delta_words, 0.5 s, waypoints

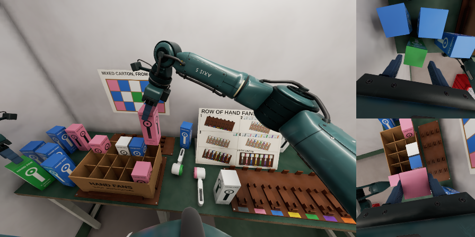R -111 239 369, -41 91 5, 11 0 99, 55. L -631 385 277, 0 100 0, 94 0 -33, 64. Base. Head 5 36. Camera 577, 0 59 81, 100 0 0

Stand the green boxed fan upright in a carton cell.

R left 17 down 7 ccw 2 close 4 L right 0 close 1 B500500500
